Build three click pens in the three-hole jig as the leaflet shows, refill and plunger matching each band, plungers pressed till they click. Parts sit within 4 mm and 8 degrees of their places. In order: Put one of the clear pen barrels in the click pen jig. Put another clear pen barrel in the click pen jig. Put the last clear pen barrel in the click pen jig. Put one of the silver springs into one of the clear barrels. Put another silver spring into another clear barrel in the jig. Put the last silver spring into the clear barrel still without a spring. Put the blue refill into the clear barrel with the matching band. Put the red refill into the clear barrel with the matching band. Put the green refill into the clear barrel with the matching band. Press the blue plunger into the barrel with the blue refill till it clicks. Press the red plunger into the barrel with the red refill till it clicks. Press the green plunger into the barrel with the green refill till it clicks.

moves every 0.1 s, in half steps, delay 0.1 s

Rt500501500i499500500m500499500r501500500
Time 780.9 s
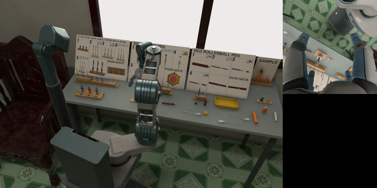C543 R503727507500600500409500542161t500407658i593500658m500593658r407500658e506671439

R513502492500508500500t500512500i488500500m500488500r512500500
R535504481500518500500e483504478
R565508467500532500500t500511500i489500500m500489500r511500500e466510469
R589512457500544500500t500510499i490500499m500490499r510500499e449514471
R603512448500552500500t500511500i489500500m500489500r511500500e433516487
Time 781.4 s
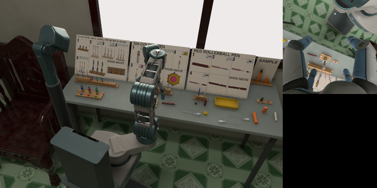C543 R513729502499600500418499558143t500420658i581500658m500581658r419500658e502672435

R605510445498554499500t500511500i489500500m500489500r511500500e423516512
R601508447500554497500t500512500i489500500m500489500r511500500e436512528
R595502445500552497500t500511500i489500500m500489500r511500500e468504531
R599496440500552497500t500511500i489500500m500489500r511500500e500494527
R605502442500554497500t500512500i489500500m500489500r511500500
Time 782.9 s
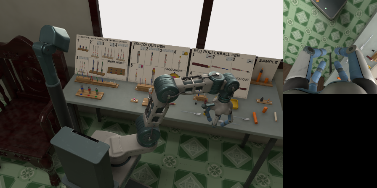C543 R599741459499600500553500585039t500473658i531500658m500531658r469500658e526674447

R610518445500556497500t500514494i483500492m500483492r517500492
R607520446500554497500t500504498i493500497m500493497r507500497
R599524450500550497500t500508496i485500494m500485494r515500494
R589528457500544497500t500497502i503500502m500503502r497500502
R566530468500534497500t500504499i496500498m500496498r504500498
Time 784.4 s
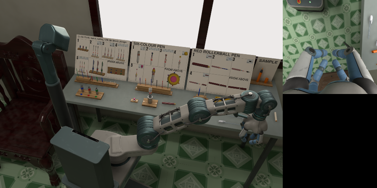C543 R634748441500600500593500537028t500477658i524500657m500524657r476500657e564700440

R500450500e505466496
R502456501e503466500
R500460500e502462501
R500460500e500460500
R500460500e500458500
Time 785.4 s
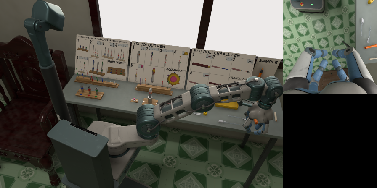C543 R635731441500600500593500538028t500477658i524500657m500524657r476500657e564681440

hold
hold
B506500506
B519500519
R500502510 B534501534
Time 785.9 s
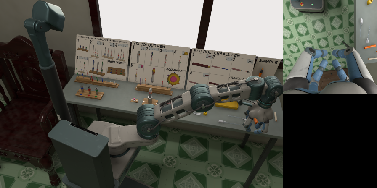C543 R635730444500600500592500538029t500477658i524500657m500524657r476500657e564681441

B546502546
B550502550
B547502545
R499498494 B537501535
B523501521
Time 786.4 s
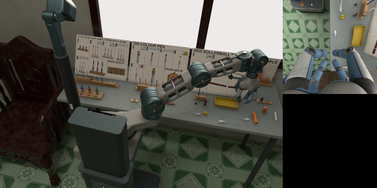C543 R637731498500600500584500554029t500477658i524500657m500524657r476500657e568681480

R500498493
R500498490
R500498493
hold
hold
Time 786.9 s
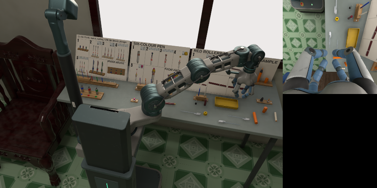C543 R637730504500600500583500555029t500477658i524500657m500524657r476500657e568680489

hold
hold
hold
R498522499
R498546499
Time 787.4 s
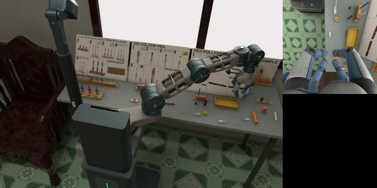C543 R637730504500600500583500556029t500477658i524500657m500524657r476500657e568680489

R496572499
R494590501
R494600498
R495600497
R497596498
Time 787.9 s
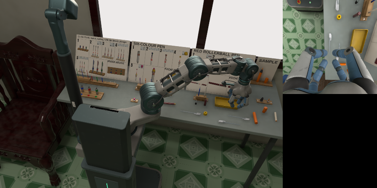C543 R635754504500600500583500556029t500477658i524500657m500524657r476500657e565678490

R497584500
R499560502
R498538499
R498518499
hold
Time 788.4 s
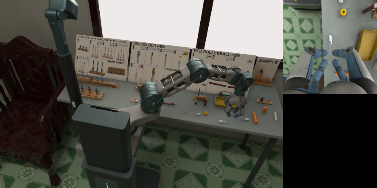C543 R635771504500600500583500556029t500477658i524500657m500524657r476500657e568682491

hold
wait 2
R501512498
R501526498
R503542500500502500500
R501554498
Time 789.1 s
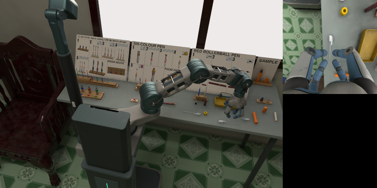C543 R635773503500600500583500556029t500477658i524500657m500524657r476500657e568684491

R501556498
R500552500
R500544500
R500536500
R500522500
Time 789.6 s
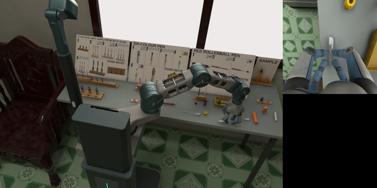C543 R635788503500600500584500555029t500477658i524500657m500524657r476500657e572691492

R500514500
hold
hold
Rt500505500i496500500m500496500r504500500
hold
Ri496500500m500496500r504500500
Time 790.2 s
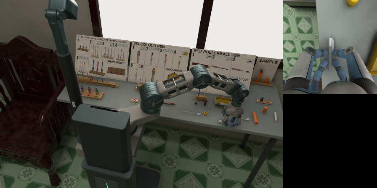C543 R635791503500600500584500555028t500477657i524500657m500524657r476500657e572692492

Rt500505500i496500500m500496500r504500500
Rt500505500i496500500m500496500r504500500
Rt500505500i496500500m500496500r504500500
Rt500505500i496500500m500496500r504500500
Rt500499500i495500500m500495500r504500500
